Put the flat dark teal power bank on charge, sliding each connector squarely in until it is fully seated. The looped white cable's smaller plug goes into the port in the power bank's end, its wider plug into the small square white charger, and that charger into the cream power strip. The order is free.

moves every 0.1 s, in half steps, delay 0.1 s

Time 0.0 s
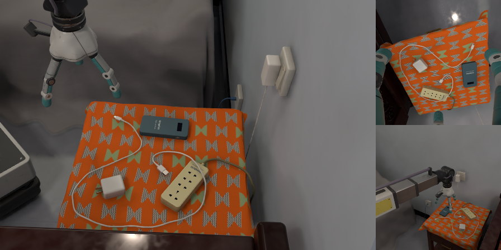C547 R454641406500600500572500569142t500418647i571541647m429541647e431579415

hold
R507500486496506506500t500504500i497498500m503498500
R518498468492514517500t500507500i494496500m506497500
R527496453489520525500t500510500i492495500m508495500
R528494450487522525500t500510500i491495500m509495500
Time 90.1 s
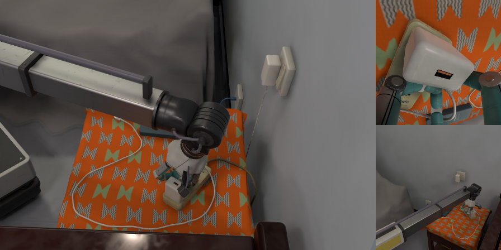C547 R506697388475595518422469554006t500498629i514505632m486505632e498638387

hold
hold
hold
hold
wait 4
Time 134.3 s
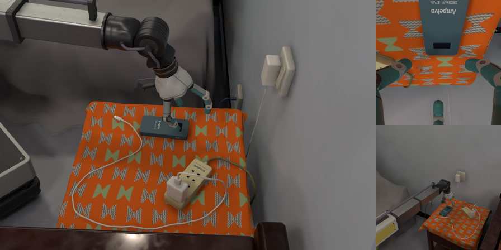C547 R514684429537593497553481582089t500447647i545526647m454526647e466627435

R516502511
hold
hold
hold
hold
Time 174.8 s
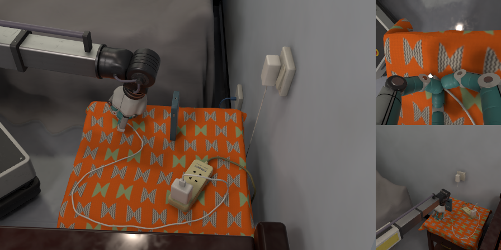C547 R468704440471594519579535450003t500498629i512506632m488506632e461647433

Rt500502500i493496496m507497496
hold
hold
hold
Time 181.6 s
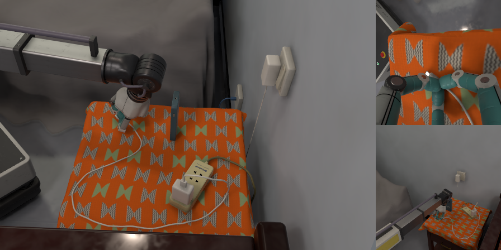C547 R468704439465591523576542450000t500496632i509505633m491505633e465648431

R500498500
R500490500e500490500
R500478500e500478500
R500470500e500472500
R500476500e500476500
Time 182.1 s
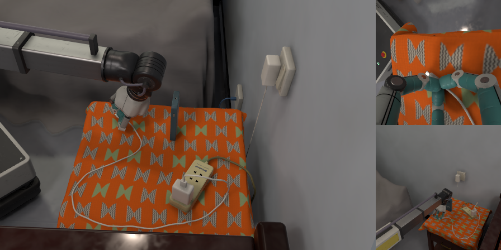C547 R468702439465591523576542450000t500496632i509505633m491505633e465646431

hold
hold
hold
hold
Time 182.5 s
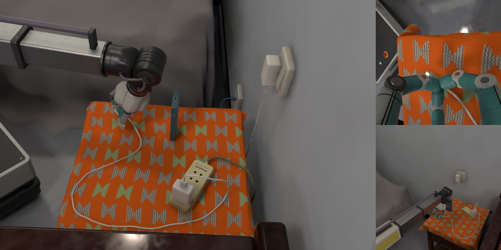C547 R468699439465591523576542450000t500496632i509505633m491505633e465643431

hold
R500492500e500492500
R500476500e500476500
R500460500e500462500
R500456500e500456500
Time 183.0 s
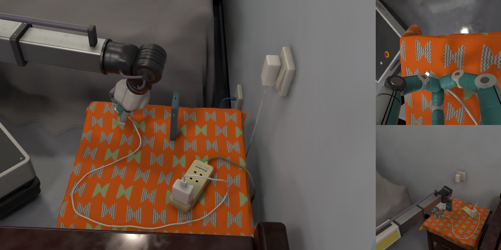C547 R468696439465591523576542450000t500496632i509505633m491505633e465641431

R500464500e500464500
R500480500e500482500
hold
hold
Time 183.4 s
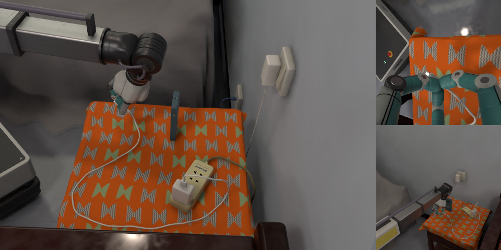C547 R468689439465591523576542450000t500496632i509505633m491505633e465634431

R504510498502496486500
R509514496505492472500
R508514494505492467500
R513512494502492466500
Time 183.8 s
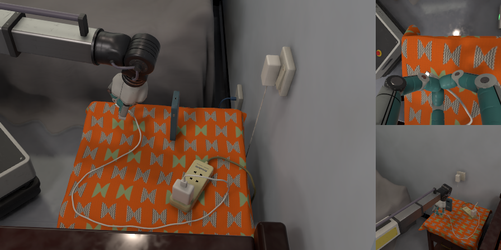C547 R470691439476594524582533454000t500496632i509505633m491505633e461634430

R513510494502492466500
R513506494502492466500
R514502492500492465500
R513498490499492463500
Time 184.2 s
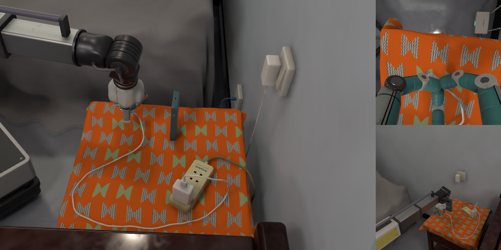C547 R473693438498597525591513459000t500496632i509505633m491505633e451634429

R513494490497492464500
R513490490496494467500
R512488488496494467500
R511484486495494465500
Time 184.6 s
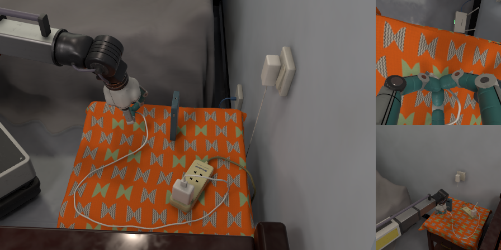C547 R477692436521595524593489464000t500496632i509505633m491505633e441634428

R509482485493494464500
R509478485491496465500
R508474483490496467500
R507472482490496467500
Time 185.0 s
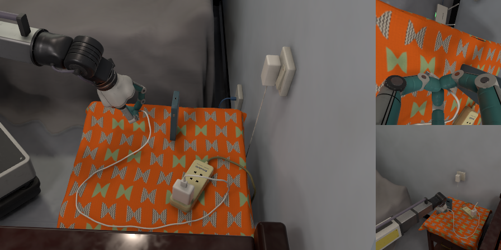C547 R480688432543588520588464469000t500496632i509505633m491505633e430634427

R504468479489498466500
R501466478487500466500
R498464477485500467500
R496460477485500467500
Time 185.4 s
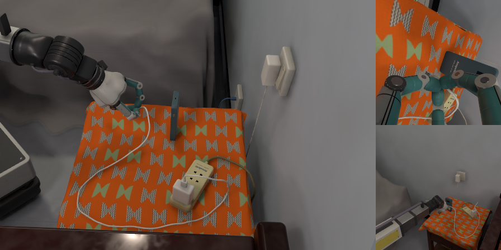C547 R481681428563577514577442474000t500496632i509504633m491505633e420634427

R494456476483500468500
R491454475483502468500
R488452473482504471500
R485452472482506471500
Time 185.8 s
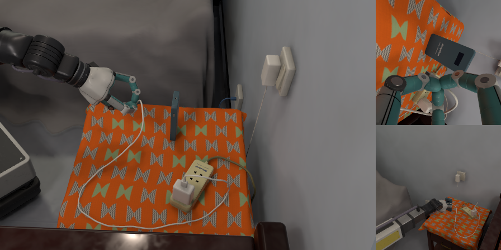C547 R480672422579561505561423482000t500496632i509504633m491505633e409634427

R482450471480506470500
R484448470481506471500
R496448467481508473500
R516456467483508477500
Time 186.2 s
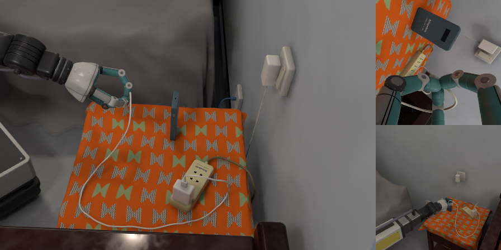C547 R477661415590544495543410491000t500496632i509504633m491505633e399634427

R549472472490506487500
R576488479496502495500
R593498482
R587498485
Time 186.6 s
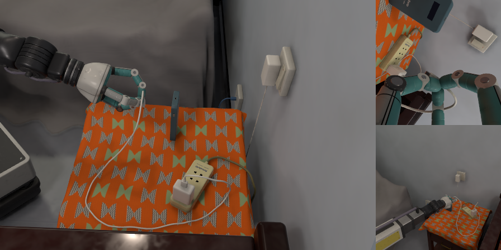C547 R489656410593536489536407496000t500496632i509504633m491505633e406634425

R555498491
R518498496
R498498501500500500500
hold
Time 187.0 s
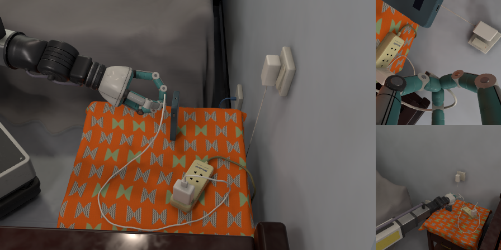C547 R499656408593536489535407496000t500496632i509504633m491505633e418634423

R500500500
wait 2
R502500504
R510500526
R518502551
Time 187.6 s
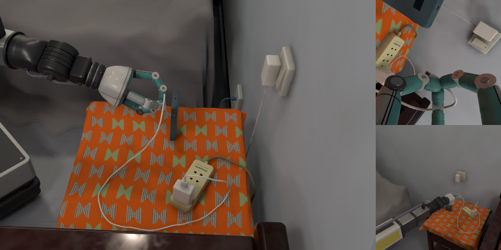C547 R499656409593536489536407496000t500496632i509504633m491505633e418634423

R522502565501500502500
R522500565
R522498565500500500500
R519496562
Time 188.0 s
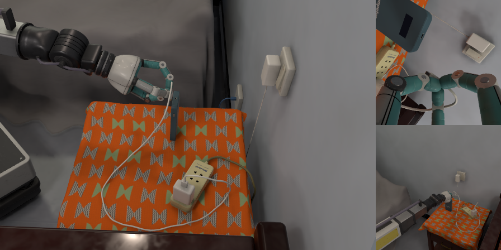C547 R503656420592536489536407496000t500496632i509504633m491505633e421634433

R511498539
R504498514
hold
R500500500
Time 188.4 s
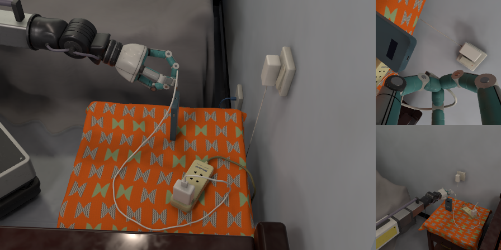C547 R505656429592536489536407496000t500496632i509504633m491505633e424633440

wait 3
R500502500
R500514500e498516501
R500528500e498532501
R500536500e498540501
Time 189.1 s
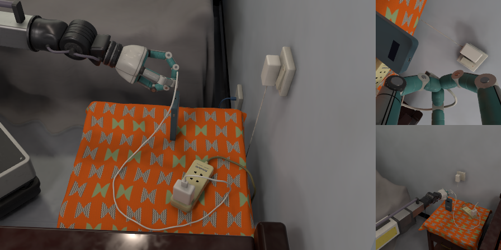C547 R505658429592537489536407496000t500496632i509504633m491505633e424634440

R500530500e498532501
Re500518500
hold
hold
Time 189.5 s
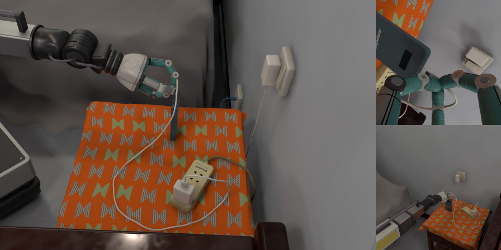C547 R506663429593536489536407496000t500496632i509504633m491505633e424640440

hold
hold
R499500503
R497500503
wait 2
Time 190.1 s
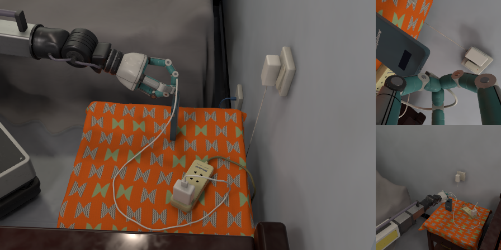C547 R505663429592536489536407496000t500496632i509504633m491505633e424640441

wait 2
R500502500
R500504500e500508500
R500508500e500510500
R500508500e500512500
R500506500e500508500
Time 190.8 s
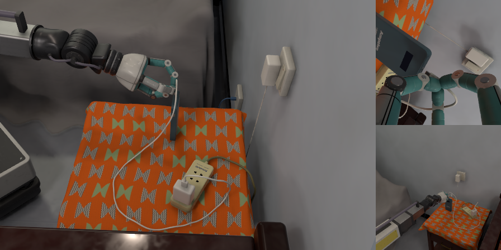C547 R505664429592536489536407496000t500496632i509504633m491505633e423641441

Re500506500
hold
R500500500
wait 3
R500502500
R500504500e500506500
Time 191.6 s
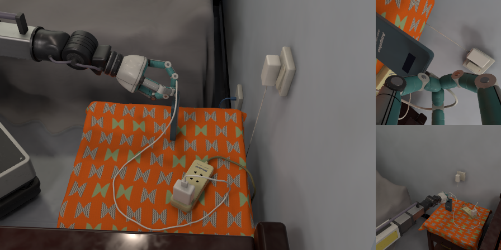C547 R505664429592537489536407496000t500496632i509504633m491505633e424642441

R500504500e498508501
R500506500t500504497e497508499
R500500500i492496494
hold
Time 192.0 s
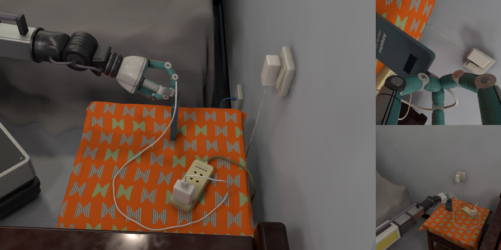C547 R505665429593536489536407496001t500496632i509505633m491505633e424643441

Rt500504497
hold
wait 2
R497500499t500501500i497499498m503499498
hold
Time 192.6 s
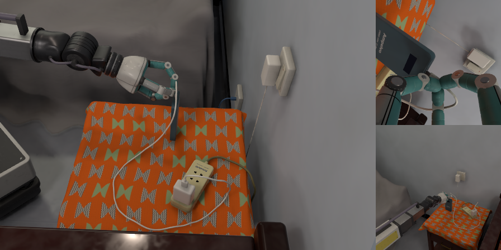C547 R505665429592536489536407496000t500496632i509505633m491505633e424643441

hold
hold
Rt500503498i494497496m506497496
Rt500505496i492496494m508495494
hold
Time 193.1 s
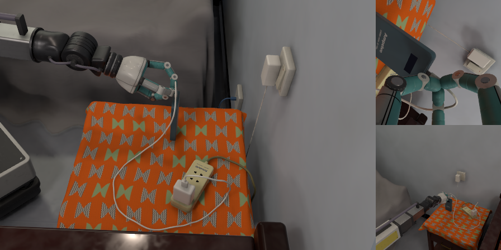C547 R505665429592536489536407496001t500496632i509505633m491505633e423643441

Rt500504497
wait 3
R500498500
Rt500503498i494497496m506497496
Rt500501500i497499498m503499498
hold
hold
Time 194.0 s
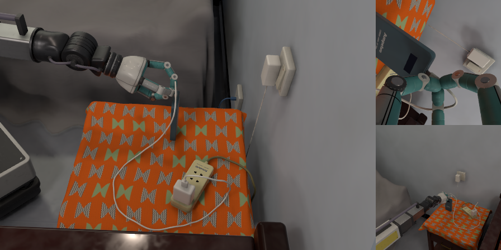C547 R505665429593536489536407496000t500496632i509505633m491505633e423643441

Rt500502498i495498497m505498497
Rt500504497i492496495m508496495
Rt500506496i490495493m510495493
hold
hold
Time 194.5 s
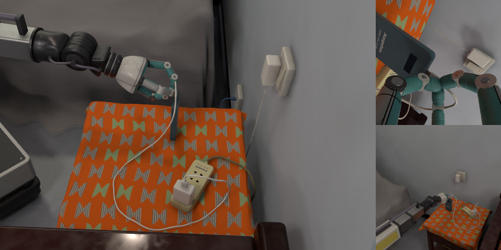C547 R505665429593536489536407496000t500497632i509505633m491505633e423643441

hold
hold
hold
R498498501
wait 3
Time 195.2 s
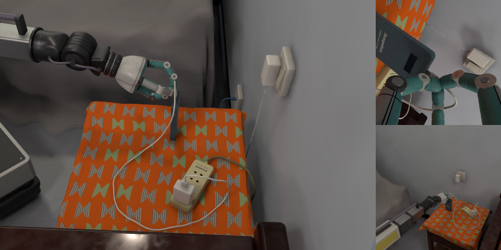C547 R505665429593536489536407496000t500497632i509505633m491505633e423643441

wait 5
R498500501
R498502501
R500504500
Rt500505496
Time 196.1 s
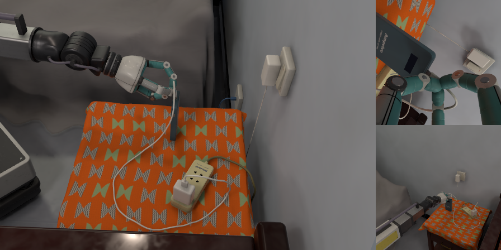C547 R504665429592536489536407496000t500497632i509505633m491505633e423643441

hold
R500500500
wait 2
Rt500503498i493496495m508496495
Rt500500499i497499498m503499498
R501500502
